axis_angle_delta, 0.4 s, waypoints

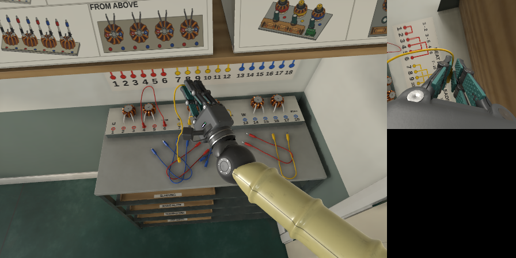R 713 -135 508, 81 58 8, 22 -43 88, 11. Base. Camera 302 -233 965, 53 13 -84, 20 -98 -3

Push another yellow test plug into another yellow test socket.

position: -2.7 10.3 -2.6; rotation: 0.94 0.30 -0.18 16.4; gripper: 0.7
base: 0.0 0.0 0.0
